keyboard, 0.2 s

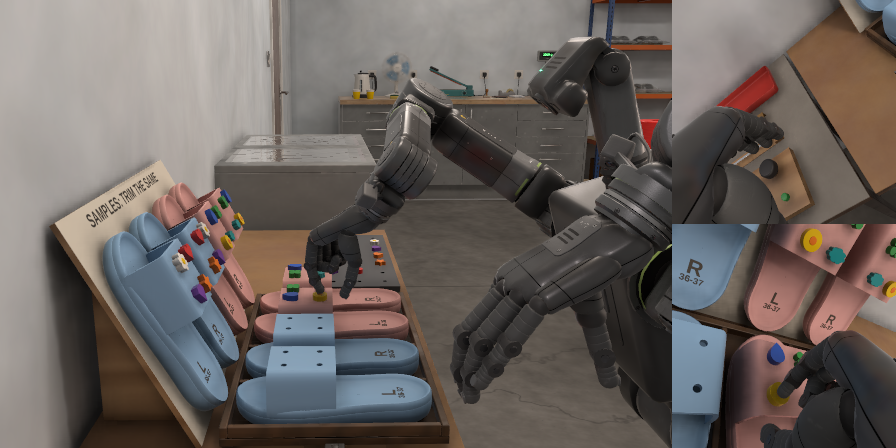R -7 340 970, -3 100 -1, -91 -3 41, 15, tips 15 25 124, 15 67 124, 6 44 74, -10 40 66, -21 39 60. L 163 247 492, 0 100 0, 100 0 2, 96, tips 15 12 123, 21 -106 124, 4 -106 125, -13 -107 122, -28 -104 102. Base. Camera 432, 0 24 97, 100 0 0

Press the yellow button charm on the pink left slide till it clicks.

R> r15 w1 L> a1
